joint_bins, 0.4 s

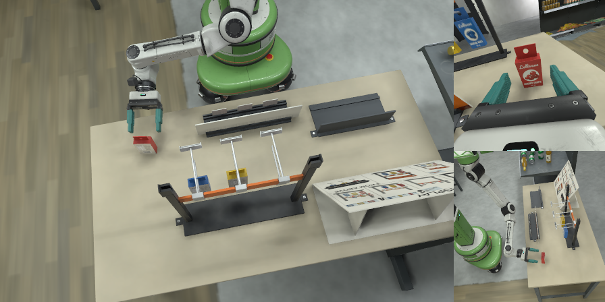R joints 25 33 80 72 45 -84 82, 687 -469 835, 96 -18 -22, -18 -98 0, 82. Torso joints 538. Base. Camera 1240 -251 1842, -38 3 -92, 19 98 -5

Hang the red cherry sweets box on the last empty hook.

133 132 122 114 126 137 123 190 128 128 128 128
